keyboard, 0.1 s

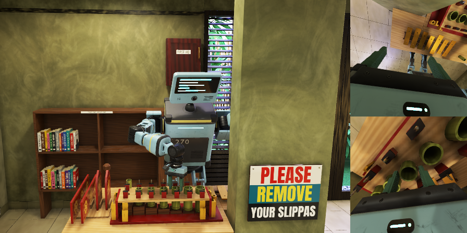R 8 648 1547, 0 100 1, -90 0 44, 52. L 391 305 1744, 0 100 0, -100 0 -7, 110. Base. Camera 1538, 0 17 99, 100 -1 0

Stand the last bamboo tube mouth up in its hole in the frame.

R> a1 r21 w1
